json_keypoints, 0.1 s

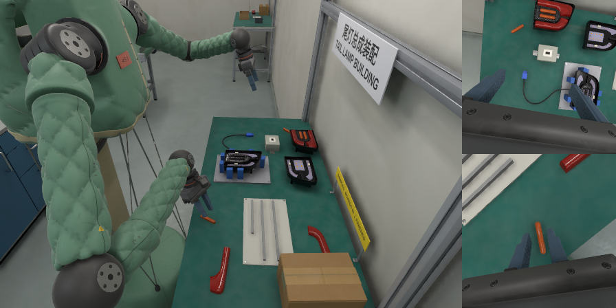R 419 -224 853, 40 -22 -89, -48 -88 0, 28. L 596 337 1122, 35 -4 -93, -10 -99 0, 110. Base. Camera 537 -925 1616, -4 81 -58, 100 4 0
{"right": {"points": [370.2, -197.7, 959.2, 430.1, -203.1, 852.5, 407.0, -245.2, 852.5]}, "left": {"points": [553.4, 341.6, 1234.5, 589.3, 272.3, 1122.6, 602.6, 401.6, 1122.3]}, "base": [0.0, 0.0, 0.000]}

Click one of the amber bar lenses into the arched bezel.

{"right": {"points": [371.4, -196.5, 954.3, 431.1, -202.5, 847.7, 407.6, -244.3, 847.7]}, "left": {"points": [552.3, 341.3, 1235.0, 588.3, 272.1, 1123.0, 601.6, 401.4, 1122.8]}}
